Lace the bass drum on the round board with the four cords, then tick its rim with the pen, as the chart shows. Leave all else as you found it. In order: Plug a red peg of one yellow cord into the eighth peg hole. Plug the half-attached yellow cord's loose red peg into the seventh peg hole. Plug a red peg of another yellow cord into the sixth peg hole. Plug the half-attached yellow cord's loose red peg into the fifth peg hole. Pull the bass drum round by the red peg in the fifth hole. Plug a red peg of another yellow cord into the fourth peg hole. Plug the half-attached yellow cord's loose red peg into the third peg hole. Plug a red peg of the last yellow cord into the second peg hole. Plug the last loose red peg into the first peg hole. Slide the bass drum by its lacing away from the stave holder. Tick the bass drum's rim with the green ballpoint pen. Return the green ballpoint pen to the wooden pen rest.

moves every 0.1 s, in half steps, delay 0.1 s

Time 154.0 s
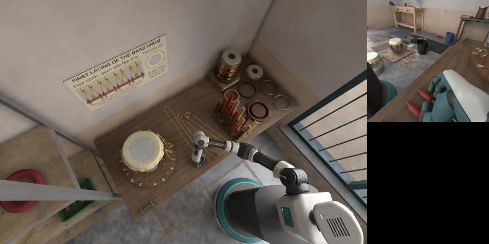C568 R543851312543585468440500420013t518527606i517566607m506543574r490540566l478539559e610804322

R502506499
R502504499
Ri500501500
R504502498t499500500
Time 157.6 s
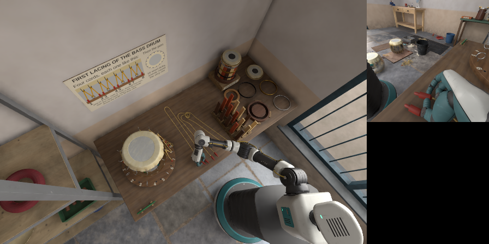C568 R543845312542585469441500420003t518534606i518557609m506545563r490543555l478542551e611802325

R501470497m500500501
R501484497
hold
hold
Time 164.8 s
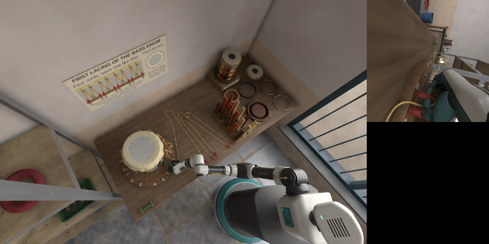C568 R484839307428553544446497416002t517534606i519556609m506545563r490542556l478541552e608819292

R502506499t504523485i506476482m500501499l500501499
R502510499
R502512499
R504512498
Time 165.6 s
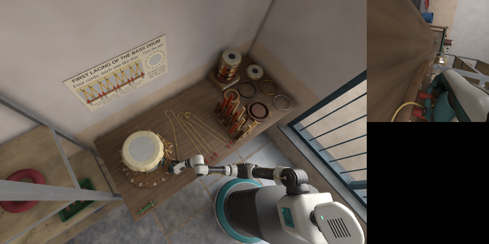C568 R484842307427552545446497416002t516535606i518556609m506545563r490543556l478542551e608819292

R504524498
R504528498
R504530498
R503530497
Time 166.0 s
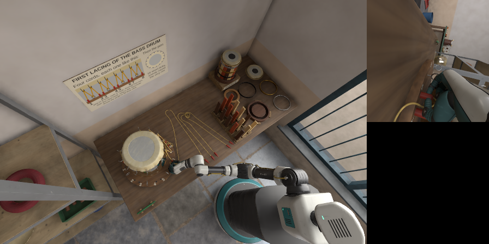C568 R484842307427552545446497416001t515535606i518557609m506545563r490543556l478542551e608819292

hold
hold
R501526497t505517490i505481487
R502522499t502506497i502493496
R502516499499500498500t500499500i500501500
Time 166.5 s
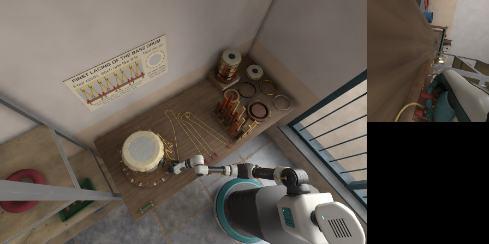C568 R484843307427552545446497416001t514535606i518557609m506545563r490543556l478542551e608819292

R501508497t501496501i500503500
R501490497t500494501i499504500
R503478497502500504500t501490502i498510499m500499505r500499502l501498502
R508476494t502491501i499508498m500498507r500498506l500499503
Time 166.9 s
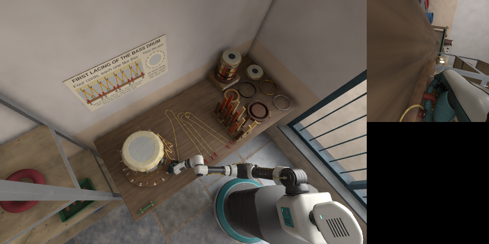C568 R484843307427552544446496416010t514529607i518562609m506545564r490542556l478542551e609820292

R516476491t503499500i500504499m500498507r500499505l501498506
R524468485m500500506r500499503l500499503
R531456480i500499500m500500505r500500502l501498503
R537440475i500499500r500500502l501499503
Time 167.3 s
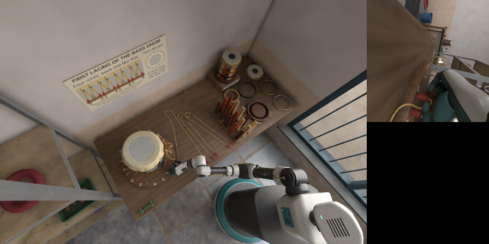C568 R488837305427552544446496416013t517527607i518566608m506544572r490541562l478539556e613821292

R541430474r500501503
R536438478500502500500r500500502
R528456484r500500502l500500501
R513476490
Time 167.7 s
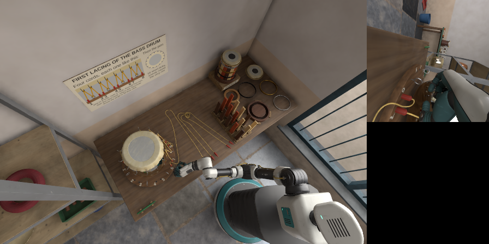C568 R495826300427552545445496416012t517528607i518566608m506543574r490541565l479539559e617823291

R505488496r500499501
hold
hold
R508500503496498495500t500499500i500501500
R516504506489498490500
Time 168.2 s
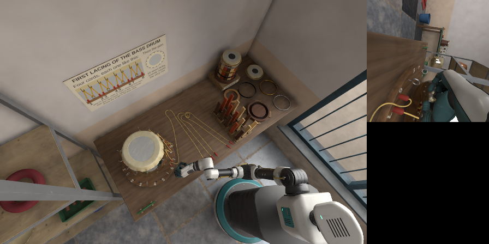C568 R496825300427552545445496416012t517528607i518566608m506543574r490540566l479539559e617823292

R527508512482500479500
R536512513477500473500
R542512512477500471500
R546514511474500470500
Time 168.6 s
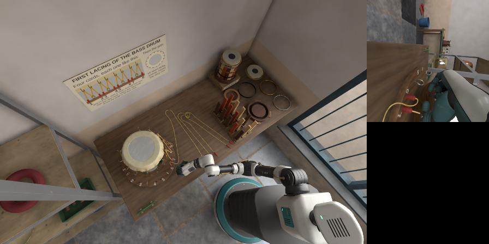C568 R502828302436568537445493417013t517527607i518567608m506543574r490540566l479539559e619821301

R546512511476500469500
R543512510476500469500
R542510510476500469500
R542508510478502468500
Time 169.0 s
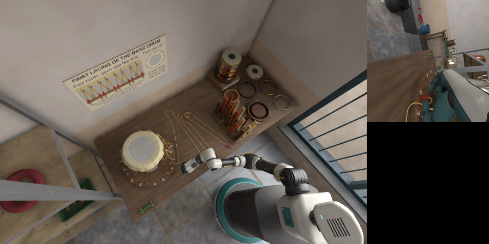C568 R511832304453585524443491418013t517527607i518567608m506543574r490540566l479539559e621816312

R543504510479502468500
R544502507479502466500
R546502506477502466500
R547504504478502468500
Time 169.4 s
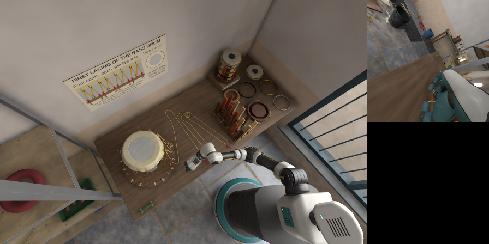C568 R521834306474596510440492420013t517527607i518567608m506543574r490540566l479539559e622811322

R550508505479502466500
R549508507479502468500
R550504515479502468500
R552504523479502468500
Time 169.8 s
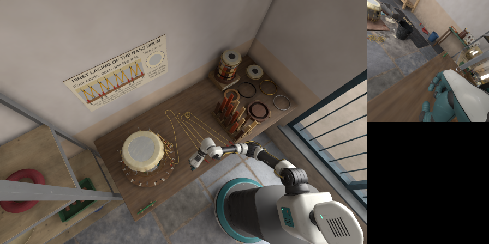C568 R531836307497600496437495422013t517527607i518567608m506543574r490540566l479539559e624805329

R556498533479500466500
R559496542479500466500
R562488547479500468500
R560490548481502471500
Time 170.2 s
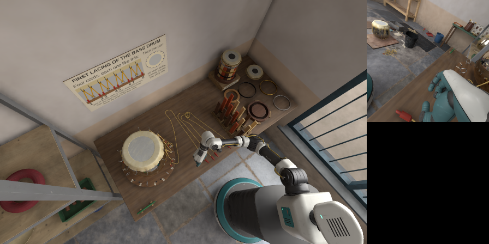C568 R543836314520596481436498423013t517527607i518567608m506543574r490540566l479539559e627795338

R543508534487502480500
R525530518491502489500
R511538504496500495500
R504532500
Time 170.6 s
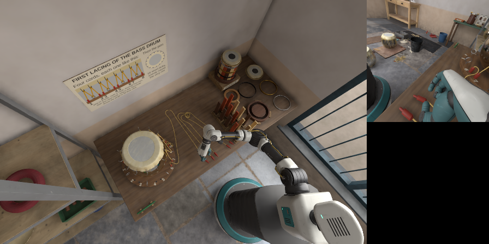C568 R551840320532591472435499424013t517527607i518567608m506543574r490540566l479539559e628794340

R502516499
R502504499
hold
hold
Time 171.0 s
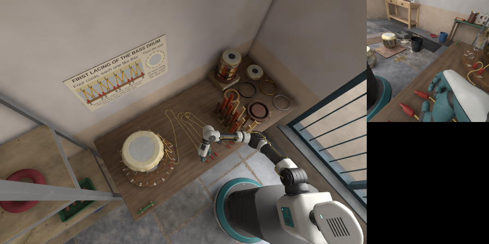C568 R552843320532591473435500424013t517527607i518567608m506543574r490540566l479539559e628795339

R501498497
R499502494
R499506492
R498506490
R500506489
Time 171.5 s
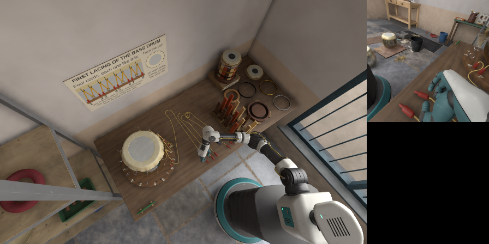C568 R551845319532591473435500424013t517527607i518567608m506543574r490540566l479539559e627797337

R500504489500502500500
R499506492
R499506492
R499506492
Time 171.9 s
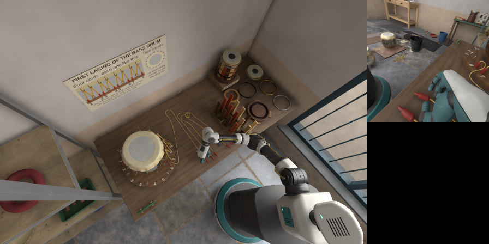C568 R550847318532591472435500424013t517527607i518567608m506543574r490540566l479539559e627799336

R499506492
R499506494
R500508496
R501508497
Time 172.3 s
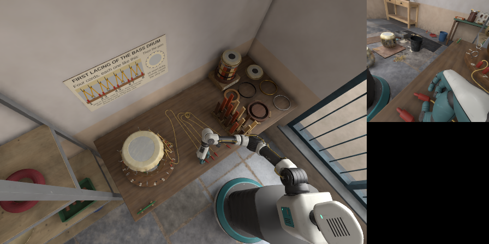C568 R550849316532591472435500424013t517527607i518567608m506543574r490540566l479539559e626800334

R501508497
R501508497
R501508497
R502506499
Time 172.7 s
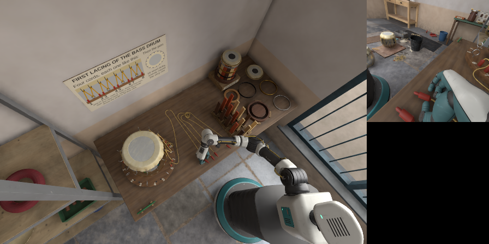C568 R550851316532591472435500424013t517527607i518567608m506543574r490540566l479539559e626802333

R502506499
R504504498
R503502497
R503502497
